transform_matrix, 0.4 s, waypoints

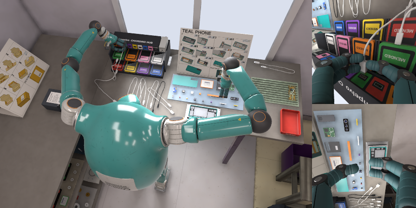R 360 -428 193, -1 0 -100, -100 -1 1, 18, tips 0 -18 129, 12 17 130, -12 17 131. L 601 220 141, 1 -57 -82, 4 82 -57, 6, tips 0 12 128, 12 -8 131, -12 -13 132. Base. Camera -354 -322 1348, 44 18 -88, 21 -97 -9
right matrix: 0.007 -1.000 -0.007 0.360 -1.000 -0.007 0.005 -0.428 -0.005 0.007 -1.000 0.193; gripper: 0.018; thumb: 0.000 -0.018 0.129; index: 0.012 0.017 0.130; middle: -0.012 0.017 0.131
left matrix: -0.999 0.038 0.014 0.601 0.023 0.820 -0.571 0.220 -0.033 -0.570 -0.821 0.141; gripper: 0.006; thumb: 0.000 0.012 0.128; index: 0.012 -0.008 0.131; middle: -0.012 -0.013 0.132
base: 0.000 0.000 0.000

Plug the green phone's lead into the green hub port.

right thumb: 0.000 -0.019 0.129
left matrix: -0.998 0.038 -0.054 0.607 0.062 0.818 -0.573 0.220 0.022 -0.575 -0.818 0.141; gripper: 0.000; thumb: 0.000 0.000 0.121; index: 0.012 0.004 0.124; middle: -0.012 -0.002 0.125
